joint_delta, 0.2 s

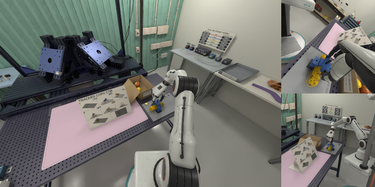R joints 12 51 70 -120 -103 74, 637 -32 121, -1 0 -100, -45 89 1, 52, tips 22 17 177, 22 116 178, 9 64 89, -15 60 80, -31 59 72. Torso joints 579. Base. Camera 24 154 848, 71 -2 -71, -3 -100 0

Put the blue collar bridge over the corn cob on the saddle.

R500501501502502498485t502526497i502475497m500500500r500500500l501500500
